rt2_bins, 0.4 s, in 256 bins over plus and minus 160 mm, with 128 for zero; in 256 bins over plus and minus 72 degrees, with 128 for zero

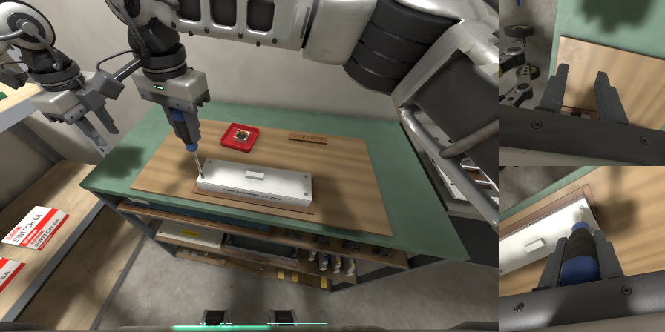R 404 126 209, 0 0 -100, 41 91 0, 29. L 444 335 169, 0 0 -100, 98 -20 0, 32. Base. Head 0 50. Camera 117 0 450, 64 0 -77, 0 -100 0

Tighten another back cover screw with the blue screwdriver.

0 127 128 128 128 128 213 255 128 128 128 128 128 128 181 128 128 128 128 128
